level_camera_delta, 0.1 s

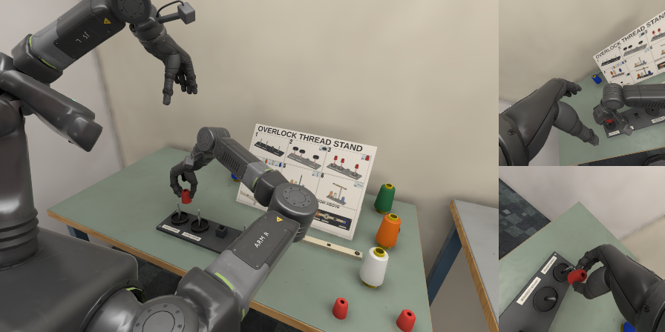R -196 476 700, 0 100 0, -93 0 36, 21, tips 15 27 124, 24 63 125, 6 62 125, -10 43 55, -22 42 51. L -165 153 652, 0 100 0, -32 0 -95, 96, tips 15 12 123, 21 -106 124, 4 -106 125, -13 -107 122, -28 -104 102. Base. Camera 1333, 1 47 88, 100 -1 0

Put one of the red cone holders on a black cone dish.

R478492496500496500485t502520494i498490496m500489495r500501500l501500501 L500500500500500500500
